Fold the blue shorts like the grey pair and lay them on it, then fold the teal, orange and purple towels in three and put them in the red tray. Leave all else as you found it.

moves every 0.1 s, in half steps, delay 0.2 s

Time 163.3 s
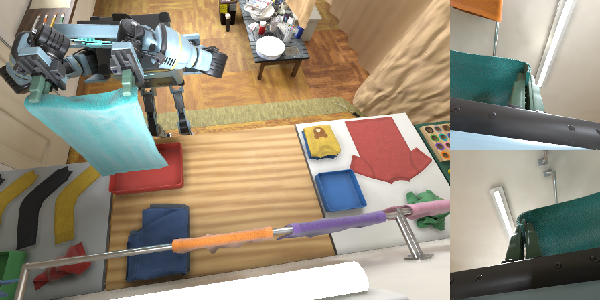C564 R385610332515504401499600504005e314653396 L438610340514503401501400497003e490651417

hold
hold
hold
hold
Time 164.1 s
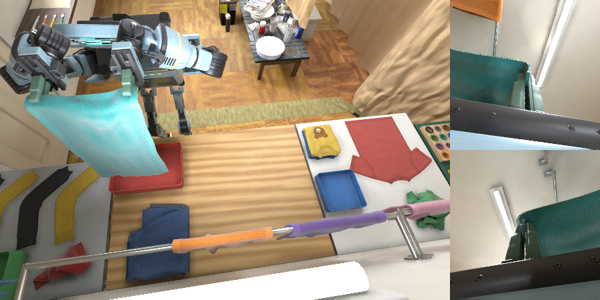C564 R385610332515504401499600504005e314653396 L438610340514503401501400497003e490651417

hold
hold
hold
hold
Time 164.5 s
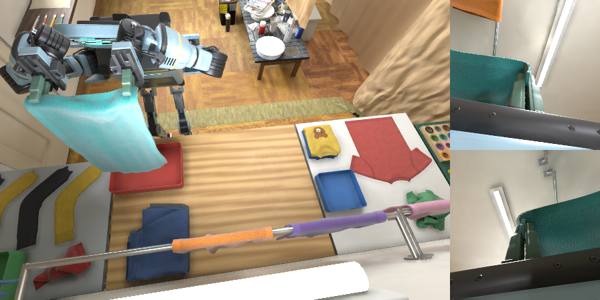C564 R385610332515504401499600504005e314653396 L438610340514503401501400497003e490651417

hold
hold
hold
hold
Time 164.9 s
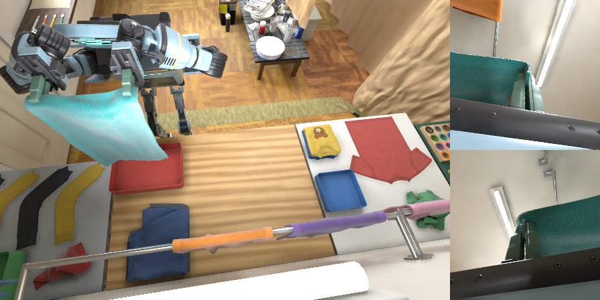C564 R385610332515504401499600504005e314653396 L438610340514503401501400497003e490651417

hold
hold
hold
hold
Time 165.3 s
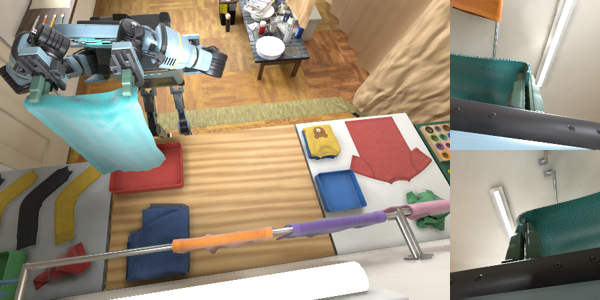C564 R385610332515504401499600504005e314653396 L438610340514503401501400497003e490651417

hold
hold
hold
hold
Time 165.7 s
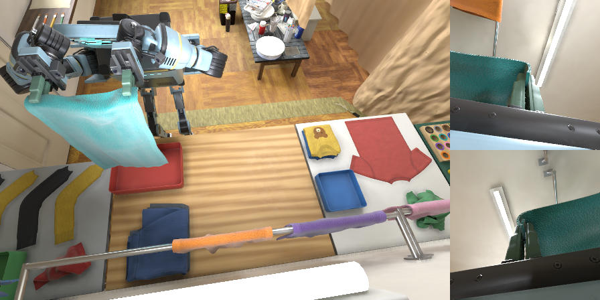C564 R385610332515504401499600504005e314653396 L438610340514503401501400497003e490651417

hold
hold
hold
hold
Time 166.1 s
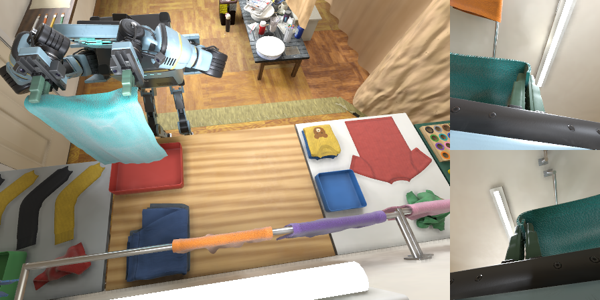C564 R385610332515504401499600504005e314653396 L438610340514503401501400497003e490651417

hold
hold
hold
hold
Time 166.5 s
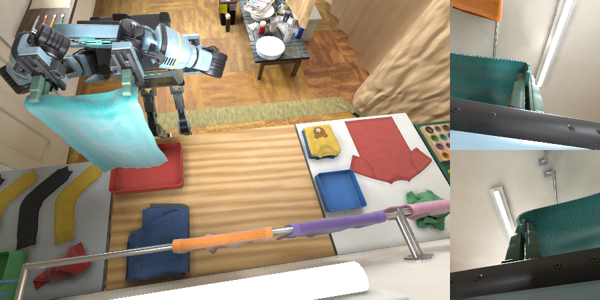C564 R385610332515504401499600504005e314653396 L438610340514503401501400497003e490651417

hold
hold
hold
hold
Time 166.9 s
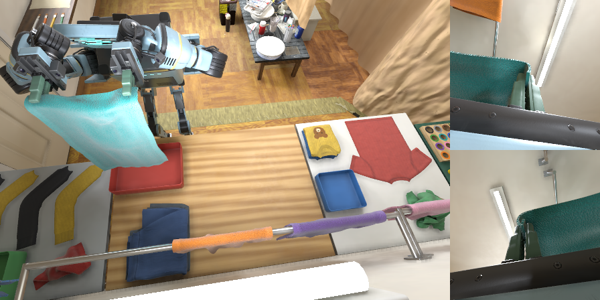C564 R385610332515504401499600504005e314653396 L438610340514503401501400497003e490651417

hold
hold
hold
hold
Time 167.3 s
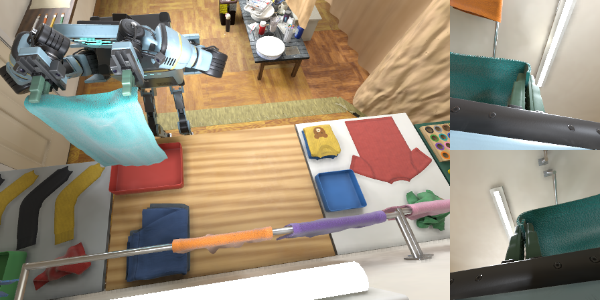C564 R385610332515504401499600504005e314653396 L438610340514503401501400497003e490651417

hold
hold
hold
hold
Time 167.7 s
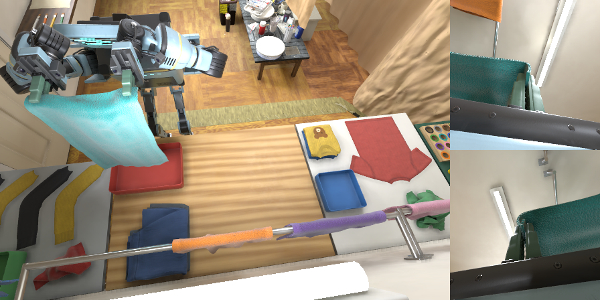C564 R385610332515504401499600504005e314653396 L438610340514503401501400497003e490651417

hold
hold
hold
hold
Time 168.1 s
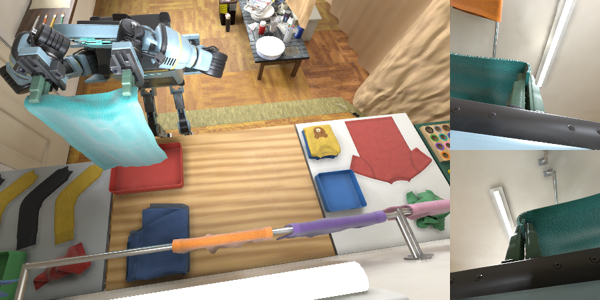C564 R385610332515504401499600504005e314653396 L438610340514503401501400497003e490651417

hold
hold
hold
hold
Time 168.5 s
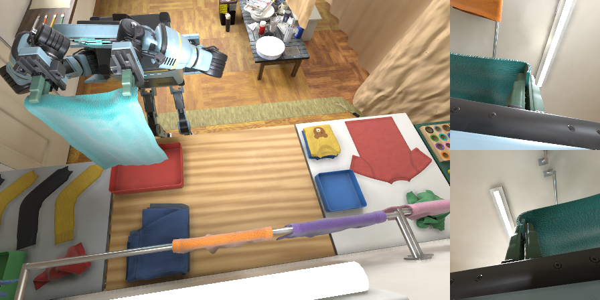C564 R385610332515504401499600504005e314653396 L438610340514503401501400497003e490651417

hold
hold
hold
hold
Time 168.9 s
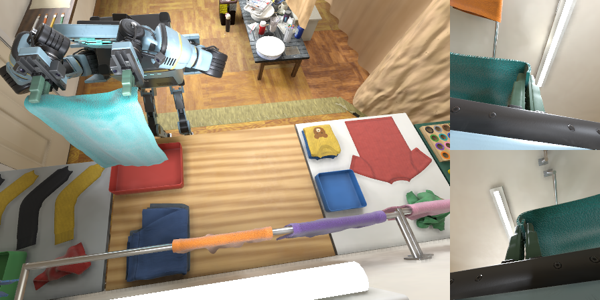C564 R385610332515504401499600504005e314653396 L438610340514503401501400497003e490651417

hold
hold
hold
hold
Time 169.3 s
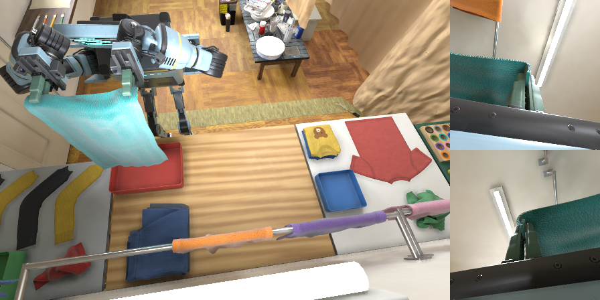C564 R385610332515504401499600504005e314653396 L438610340514503401501400497003e490651417

hold
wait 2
B501502500
B502506500
B503510501
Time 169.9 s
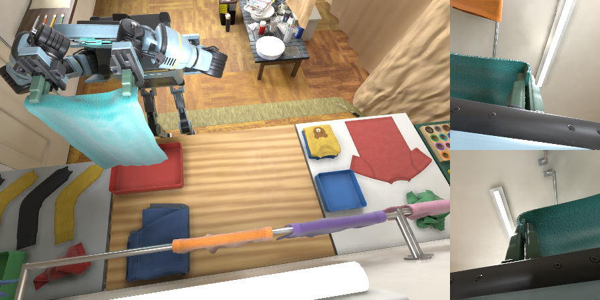C564 R385610332515504401499600504005e314653396 L438610340514503401501400497003e490651417

B504514501
B504518501
B505522501
B506525501
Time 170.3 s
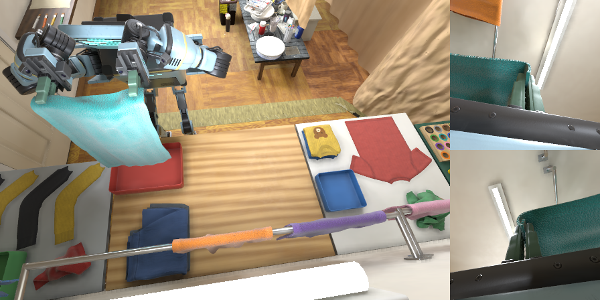C564 R390610331515504401499600504005e318653395 L443610339515503401501400497003e494651416

B507528501
B508530501
B509533502
B509535502
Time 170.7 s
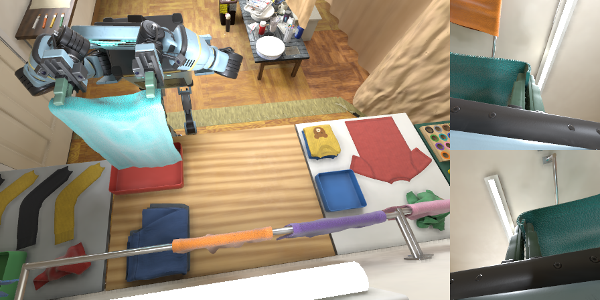C564 R402610330515504401499600504005e329653394 L455610338515503401501400497003e505651415

B509537502
B510538502
B510538502
B510538501
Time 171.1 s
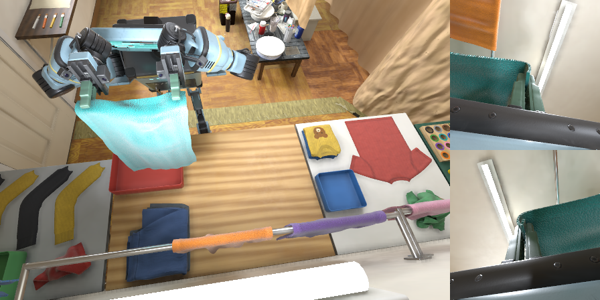C564 R419610328516504401499600504005e345653392 L472610337516503401501400497003e521651414

B510538501
B510538502
B509537502
B509536502
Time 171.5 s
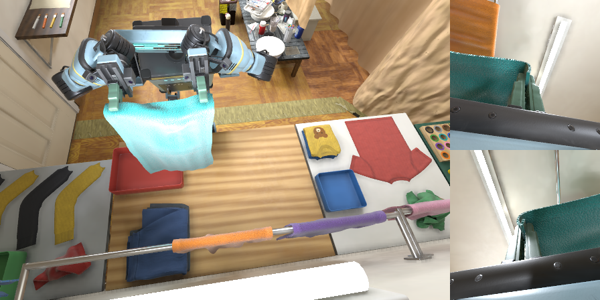C564 R436610326516504401499600504005e363653389 L489610335516503401501400497003e538651413

B509533502
B508531502
B507528501
B506525501
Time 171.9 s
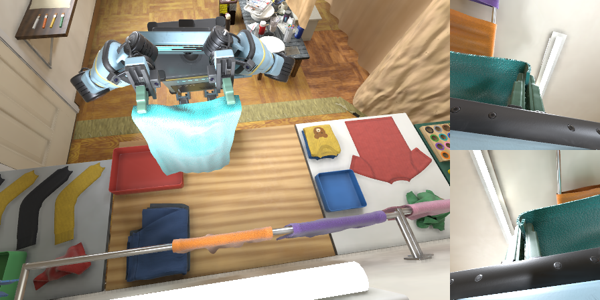C564 R453610325517504402499600504005e379653387 L506610334517503401501400497003e555651412

B506522501
B505518501
B504514500
B502510500
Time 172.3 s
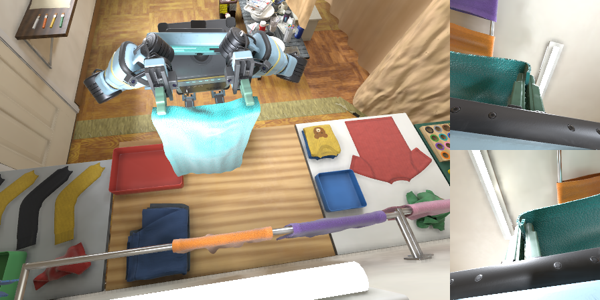C564 R464610324517504402499600504005e391653386 L517610333517503401501400497003e567651411

B501506500
hold
hold
hold
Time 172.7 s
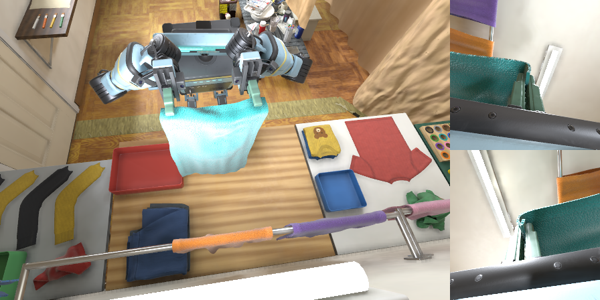C564 R468610323517504402499600504005e396653385 L521610332517503401501400497003e571651411

hold
hold
hold
hold
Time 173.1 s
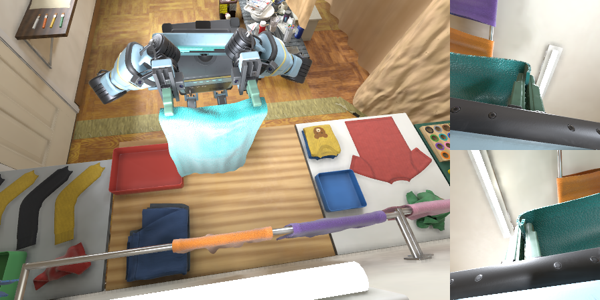C564 R468610323517504402499600504005e396653385 L521610332517503401501400497003e571651411

hold
hold
hold
hold
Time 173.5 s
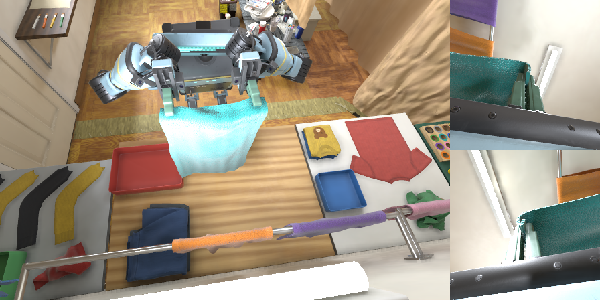C564 R468610323517504402499600504005e396653385 L521610332517503401501400497003e571651411

hold
hold
hold
hold
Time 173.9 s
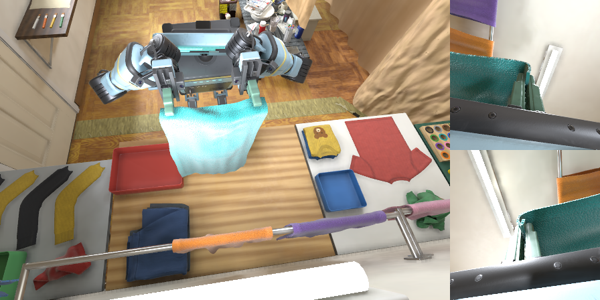C564 R468610323517504402499600504005e396653385 L521610332517503401501400497003e571651411

hold
hold
hold
hold
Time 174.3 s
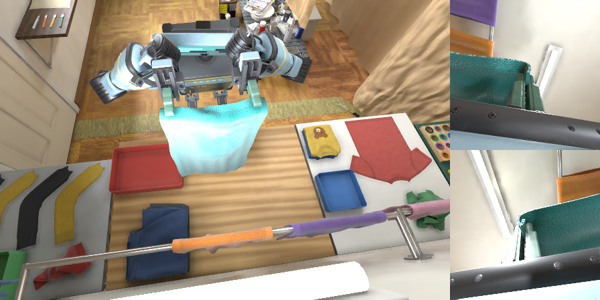C564 R468610323517504402499600504005e396653385 L521610332517503401501400497003e571651411

hold
hold
hold
hold
hold
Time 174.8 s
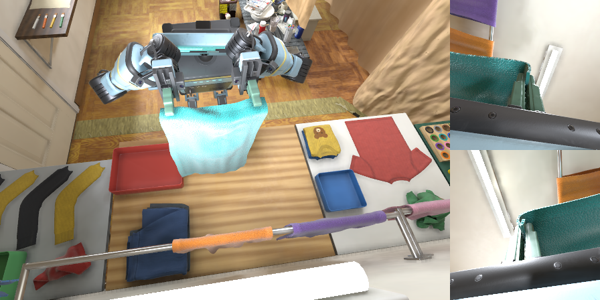C564 R468610323517504402499600504005e396653385 L521610332517503401501400497003e571651411

hold
R502504497 L502504497
R505508491 L505508491
R508512486 L511512485
R510514483 L512516484
R511518481 L513518482
R512522479503502499500 L512520479502502501500
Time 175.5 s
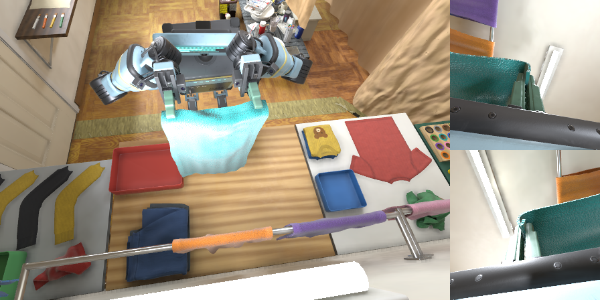C564 R469611322517504402499600504005e397653385 L522611331517503402501400497003e572652410

R515526478 L514526476
R517530475502502501500 L517530475503500499500
R516534472503500502500 L518534473504500500500
R514538471504500500500 L517538471504500500500
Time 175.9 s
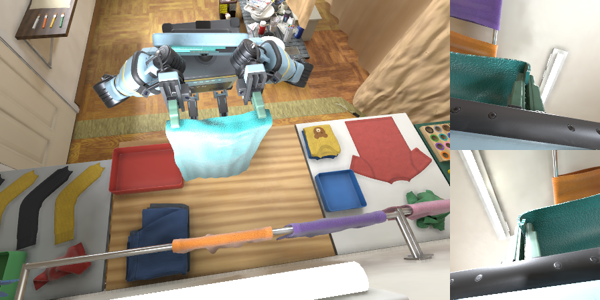C564 R471616317517505401499600505005e399655383 L525616326516504401501400496003e574656409

R512542470504502500500 L515542470504502500500
R513548469506502501500 L513548469506502501500
R512552470507500500500 L511550469508500502500
R507554472509500501500e501520491 L510554471509500501500e506520494
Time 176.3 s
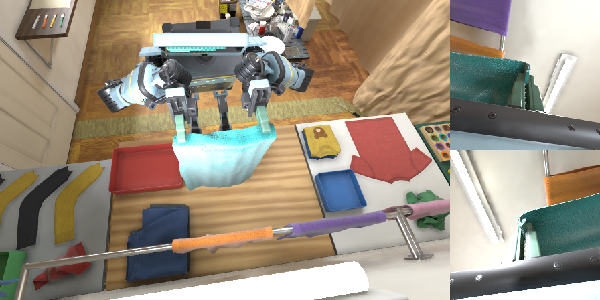C564 R475624311516507401499600507005e401659380 L528624320516507402501400493003e577661407

R503558471510500503500e498518492 L507558472509500501500e504522493
R503562471511500502500e498522492 L506562473511500502500e505526491
R503564474513500501500 L505566475512500503500e502522492
R502564480515500502500 L505566480515500502500
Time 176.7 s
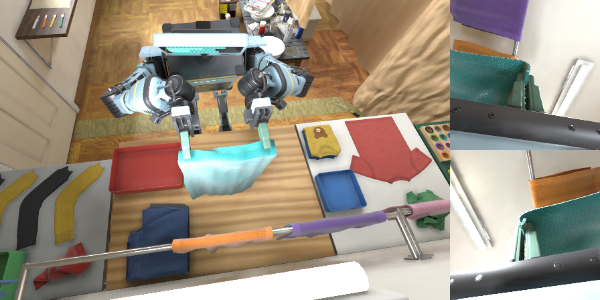C564 R476636305515513402498599513005e402664378 L530636314516513402502401487003e578666406

R501562494517500503500 L501562494517500503500
R499560506519500504500 L498558508519500504500
R494556527521500503500 L495556529521500503500
R493554544523500504500 L493554544524500502500
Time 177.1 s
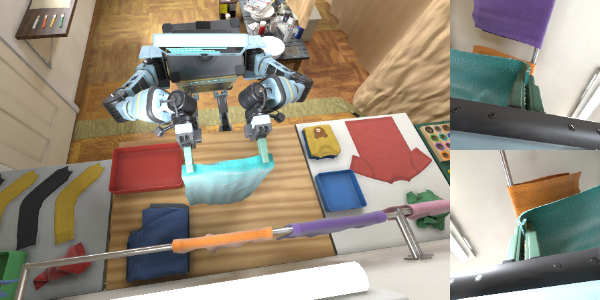C564 R477650301515523404496597523005e402669376 L531650310515523404504403477003e579671404

R492550551523500504500 L493550549523500504500
R493550549523500504500 L491550548523500504500
R492550546521500503500e485502503 L492550546521500503500
R492548546521500503500 L491548548520500502500
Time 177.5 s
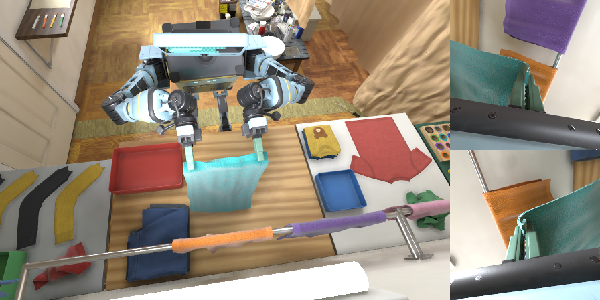C564 R476661309515538409494592538005e399672376 L530661318514539409506408462003e582673405

R493546549519500504500 L492546551519500504500
R494546550519500504500 L492544551519500504500e512504507
R493546549519500504500 L493544549520500502500
R492546551520500502500 L493546549520500502500
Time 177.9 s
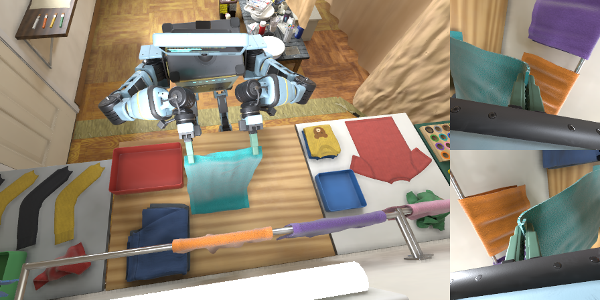C564 R474671320514552415492586551005e396673376 L528671328513552415508414449003e584676406

R492546551520500502500 L492546551519500504500
R493546549520500505500 L492546551519500504500
R493546549520500505500 L493546549520500502500e505504503
R493548549520500502500e490506501 L491548548521500503500e512488511
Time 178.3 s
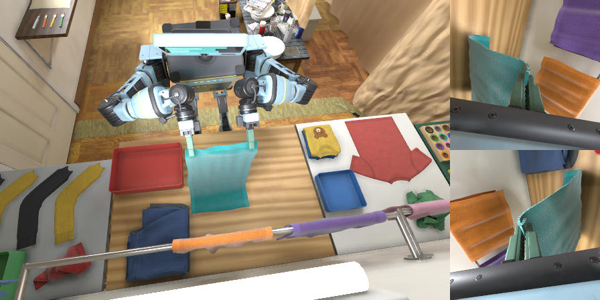C564 R472681331513563423490578562005e394676376 L526681339512563423510422438003e586678407

R493548549520500502500e485492505 L491548548521500503500e513484514
R493548549521500503500e487490506 L492546551521500503500e511484513
R493548549521500503500e490496506 L493548549521500503500e509494508
R491548548521500503500e487492506 L493546549520500505500e509506505
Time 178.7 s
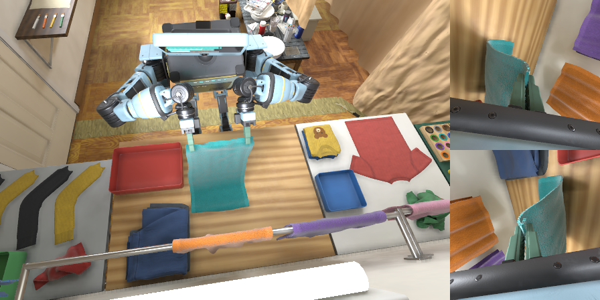C564 R471691341511573433488568572005e392677377 L525691350511573433511432428003e589677409

R491548548521500503500e491494504 L491548548520500505500e507496508
R493548549521500503500 L491548548521500503500e508496507
R493548549521500503500 L493546549521500503500e505504503
R493548549523500504500 L492548551521500503500
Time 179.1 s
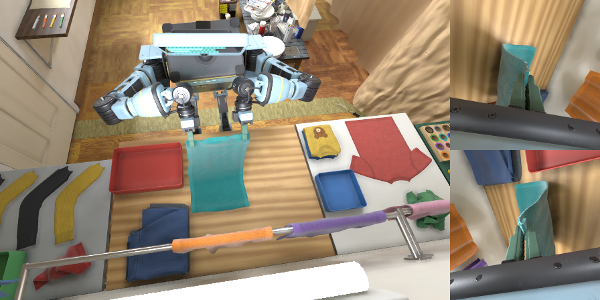C564 R469702352509583444487556582005e389675378 L523702360509583444513444418003e591676410

R492546551522500506500e492498502 L493546549521500503500
R492546551521500503500e493494505 L493546549521500503500
R493542549521500503500e495504501 L492544551521500503500
R494542547521500503500 L491540548521500503500
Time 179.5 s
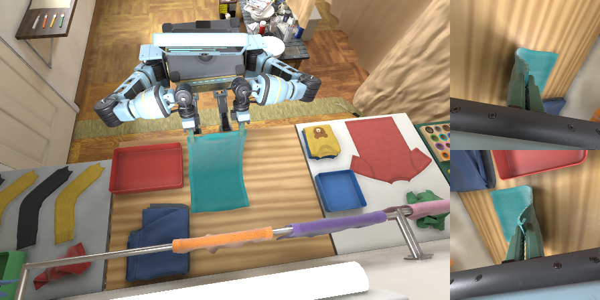C564 R467712362507590458486543589005e388678378 L521712371507590458514457411003e592678410

R493540544519500504500 L493538544519500504500
R493536540517500503500 L492536542517500503500
R494534538517500503500 L494534538517500503500
R494530534517500503500 L494530534517500503500
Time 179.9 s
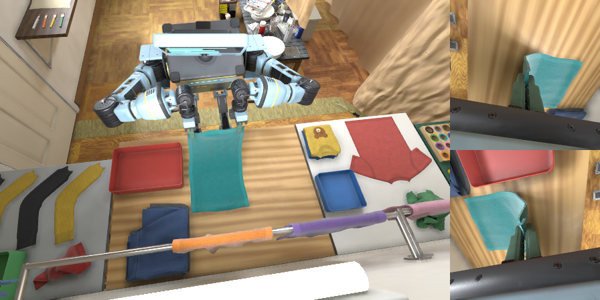C564 R465721373504596471485529594005e387680377 L520721381505596471515471406003e592683410

R495526532515500502500 L496526530514500503500
R496522528512500503500 L496522528512500503500
R496520523511500502500 L496518523511500502500
R498516520509500501500 L495516520509500501500
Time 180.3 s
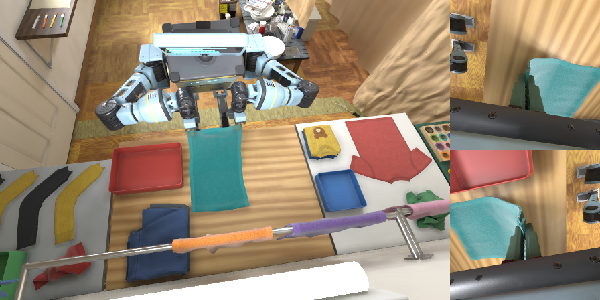C564 R464727380503598482485518597005e387684377 L519727389503598482515482403003e593687410

R497514517506500501500 L497514517506500501500
R497510512506500501500 L497510512506500501500
R500506507 L499506506
hold
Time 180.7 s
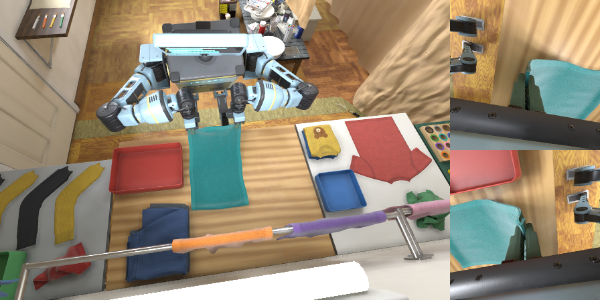C564 R463731385502599488484512598005e387686376 L518731393502599488516488402003e593689409

R500500500
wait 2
R499498506504500500500 L499500506504500500500
R497498512508500502500 L498500515508500502500e499496502
R497500521512500503500 L496498523512500503500e503496502
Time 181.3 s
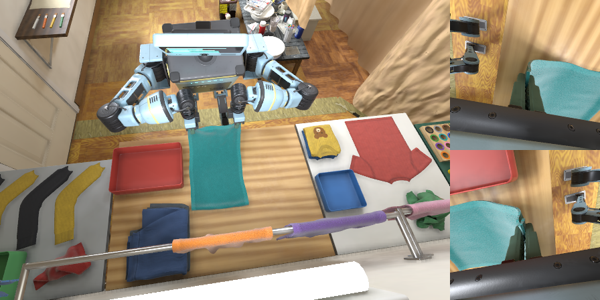C564 R463732386501599490484510598005e387687376 L518732394501599490516490402003e593690409

R496500530515500502500 L496498528515500502500
R494500534517500503500 L495498532517500503500
R494498534519500504500 L494498534519500504500
R495498532520500502500 L495498532520500502500
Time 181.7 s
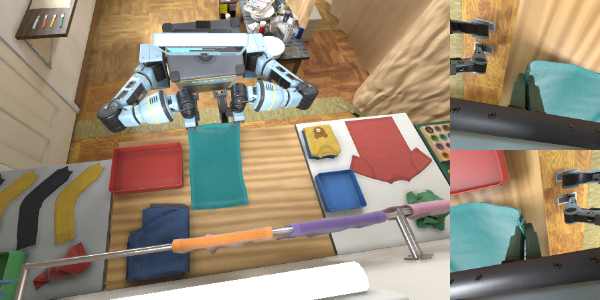C564 R463731390500600498484502599005e387687376 L517731399500600498516498401003e593689409

R495498532520500502500 L495498532520500502500
R493498533519500504500 L494498531517500503500
R495498532519500504500e498502499 L494498531517500503500
R497498526515500502500 L497498526514500503500
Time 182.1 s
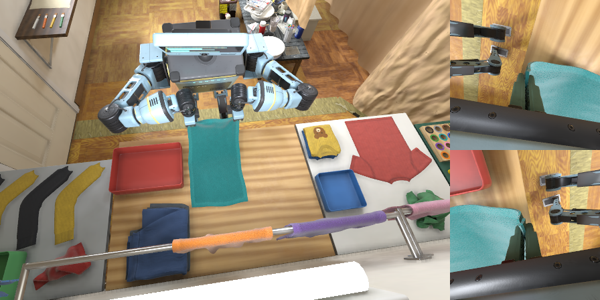C564 R462731397498599511484489598005e388689376 L516731406498599512516512402003e592691409

R497498517511500502500 L497498517511500502500
R499500509 L499500509506500501500
hold
hold
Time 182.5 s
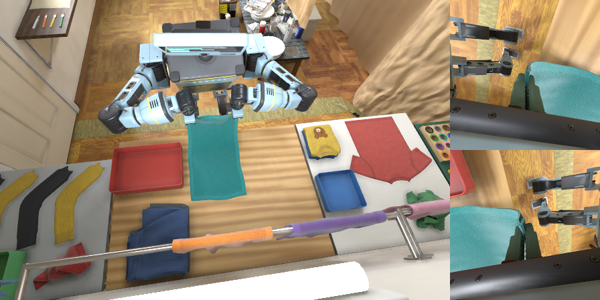C564 R461730402497598522485478596005e388689376 L515730411496598521516522404003e592692409

hold
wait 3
R493500505504500500500 L496500507503500499500
R487500511506500501500 L491500511506500501500
R482500515509500501500 L488500516511500502500
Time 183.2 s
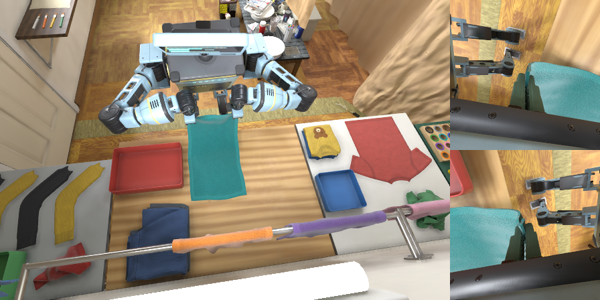C564 R461731403496597522485477596005e388689376 L515731412496597522515523404003e593692409

R479500516511500502500 L488498516511500502500
R480500511511500502500 L489500512509500501500
R485500503 L489502503
R489502487497500501500 L494504487497500501500
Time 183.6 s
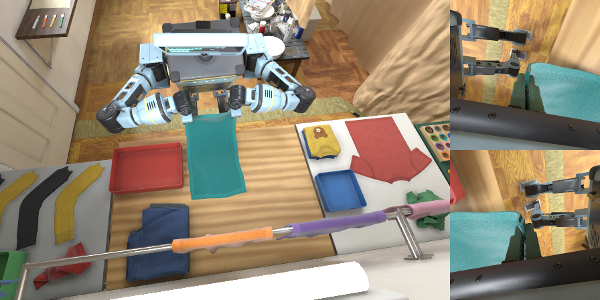C564 R457731406496596529485471595005e384691377 L513730415495596529515529406003e591693408

R492504470491500499500 L498504471491500499500
R496506454487500499500 L503504455488500497500
R501506443487500499500 L504506445486500497500e495490497
R503506439488500497500 L507508439488500497500e498492499
